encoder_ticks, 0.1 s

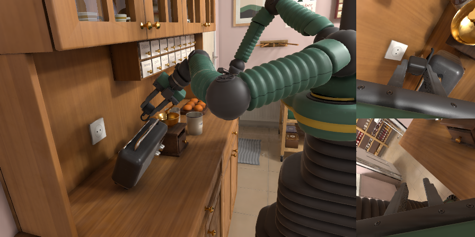R joints 40 53 25 111 -141 -56 73, 413 -109 1032, -9 85 -52, 79 -26 -56, 34. L joints 51 102 94 117 34 -82 -5, 643 174 1086, 76 9 -65, -59 -32 -74, 35. Torso joints 775. Base. Camera 143 913 1353, 43 -84 -33, -90 -44 -6
2506,2652,2330,3312,440,1412,2873,34,2633,3210,3120,3376,2437,1119,1994,35,775,0,0,2048

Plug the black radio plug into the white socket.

2506,2653,2331,3313,440,1415,2872,34,2622,3281,3155,3293,2388,1154,2108,25,776,0,0,2048
